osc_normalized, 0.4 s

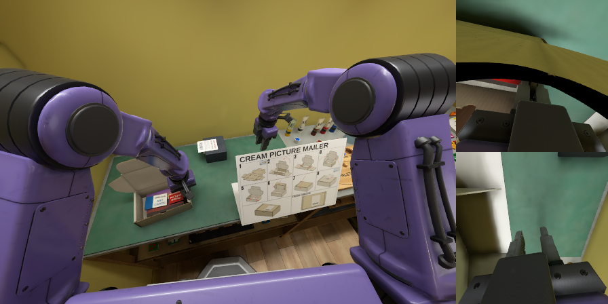R 570 -194 1022, 1 0 -100, 95 31 1, 30. L 427 143 907, -1 1 -100, 30 -95 -1, 13. Base. Head -5 50. Camera 127 -7 1517, 64 -6 -77, -9 -100 0

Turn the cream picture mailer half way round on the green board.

[0.000, 0.000, 0.000, 0.000, 0.000, 0.000, 0.35, 0.005, 0.002, 0.005, -0.011, 0.002, 0.023, 0.34, 0.000, 0.000, 0.000, 0.000, 0.000]
